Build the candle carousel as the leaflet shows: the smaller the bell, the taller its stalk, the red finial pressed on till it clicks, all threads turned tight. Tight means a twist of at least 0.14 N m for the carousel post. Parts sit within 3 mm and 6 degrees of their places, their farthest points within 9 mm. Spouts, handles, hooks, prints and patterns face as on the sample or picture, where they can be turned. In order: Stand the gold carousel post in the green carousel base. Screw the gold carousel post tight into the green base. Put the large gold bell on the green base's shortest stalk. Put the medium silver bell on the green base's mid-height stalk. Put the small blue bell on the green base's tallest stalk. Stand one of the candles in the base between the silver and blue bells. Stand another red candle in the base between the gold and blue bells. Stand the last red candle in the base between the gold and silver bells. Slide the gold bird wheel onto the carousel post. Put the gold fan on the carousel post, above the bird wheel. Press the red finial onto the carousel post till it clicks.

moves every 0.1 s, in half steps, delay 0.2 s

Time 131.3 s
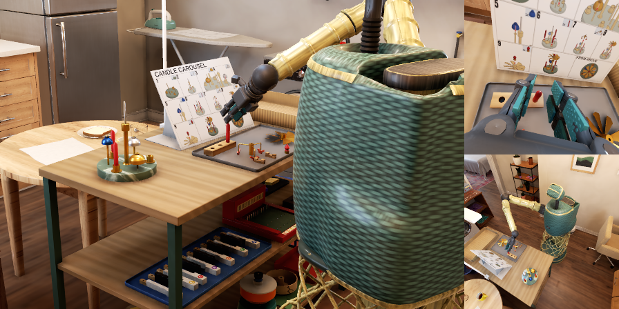C519 R501645767453569555575499566032e630545755

R495510503
R495520505
R492528508
R491532510
R492530508
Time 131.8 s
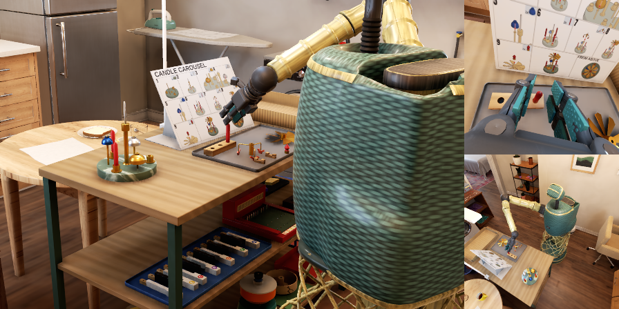C519 R500648768453569555576499566032e628547757

R492526508
R494522507
R497516503
R498508501
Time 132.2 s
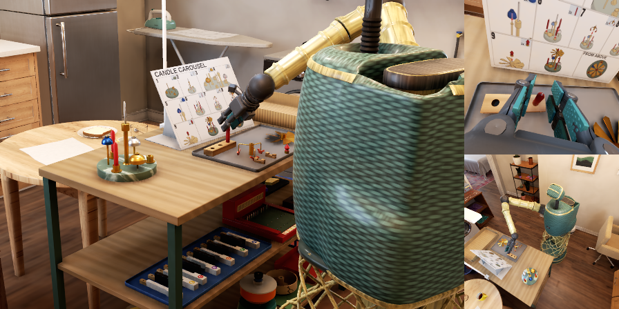C519 R498655771453569555576499566032e625551758

hold
hold
hold
R500500500500500500468
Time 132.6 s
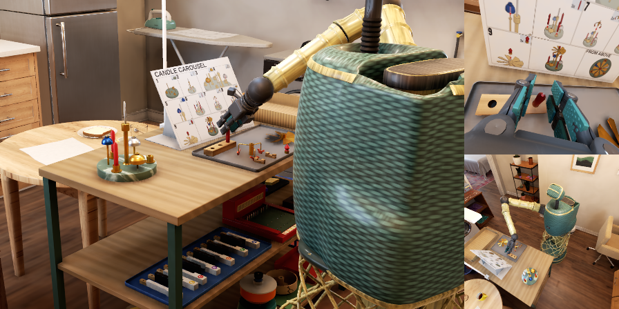C519 R497656771453569555575499566032e625552759

hold
hold
hold
hold
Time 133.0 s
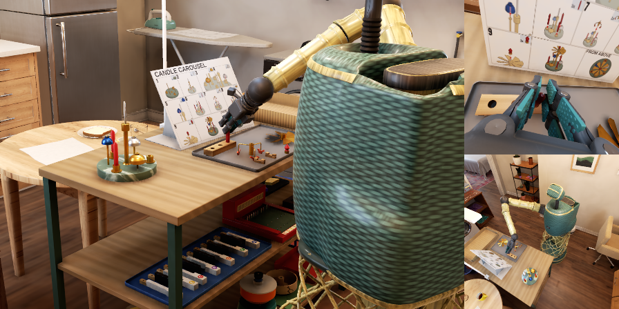C519 R497657771453569555575500566013e625552759

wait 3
R498496499
R498492499
R501482498
R501470498
R499458498
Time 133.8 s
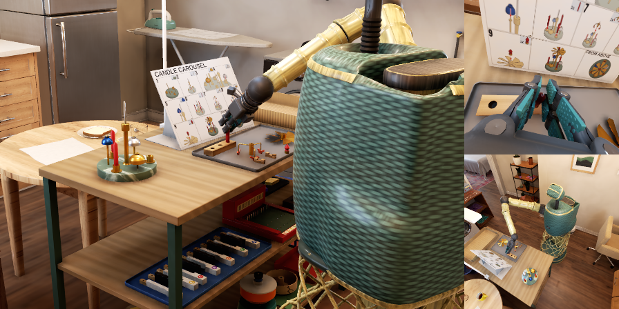C519 R497655771453569555575500566013e625551758

R495452495
R483454485500498500500
R470462471500494500500
R454472457500492500500
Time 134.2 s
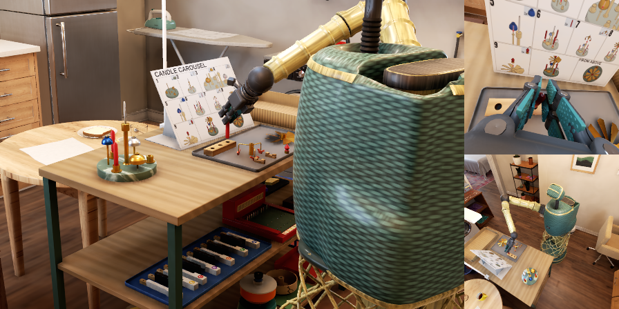C519 R496645770452569554575500566013e626545756

R441482443500490500500
R431490432500486500500
R426492429500484500500
R424492428500486500500e422482483
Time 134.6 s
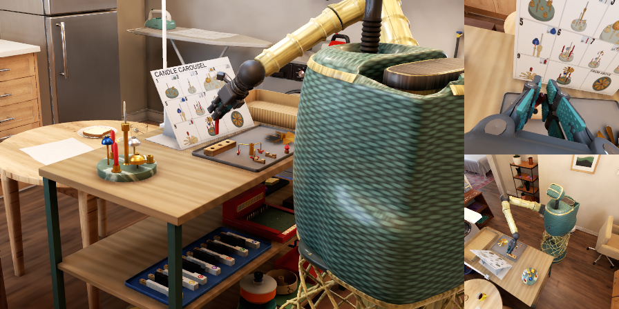C519 R484641758448569551570499572013e615541754

R422492426500486500500
R425492424500484500500
R424494426499484502500
R426494429499486502500
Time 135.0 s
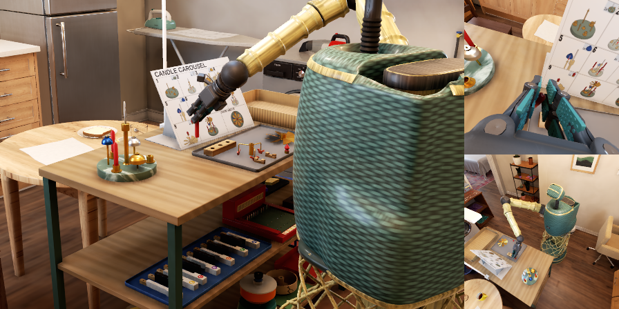C519 R467639742443569545561499579013e598537750

R426494429500486500500
R428494427500484500500
R430496430499484502500
R436502438499486502500
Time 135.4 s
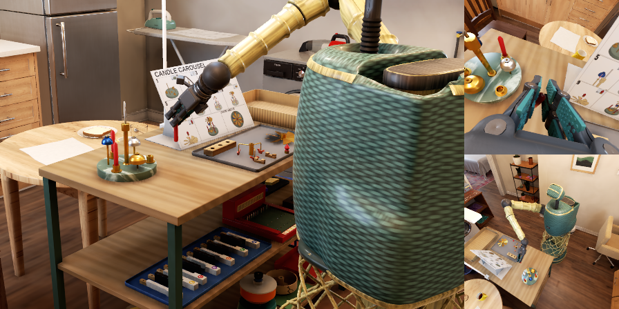C519 R450638726439569538552499585013e581537745

R444506446500486500500
R456508455500488500500
R467508469499490502500
R482506483
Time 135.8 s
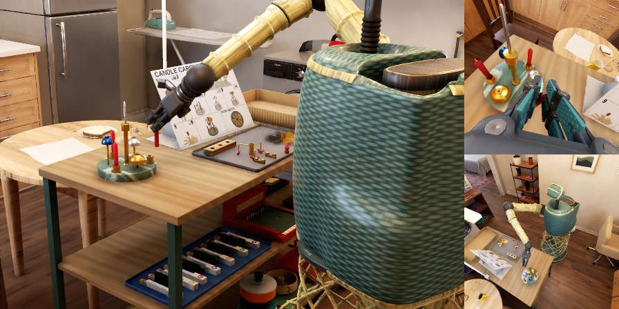C519 R438639714435569532543499590013e569538740

R492504492500498500500
hold
hold
hold
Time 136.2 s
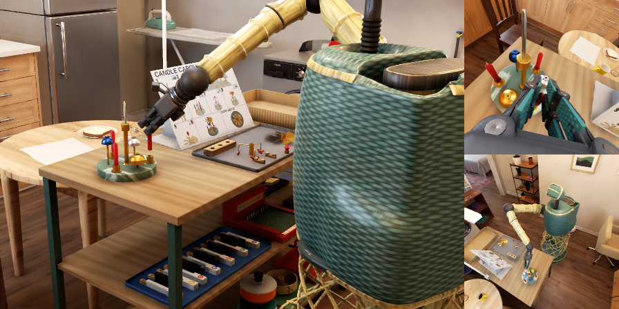C519 R435641711434569530541499591013e567539740

hold
hold
R498502499
R500506500
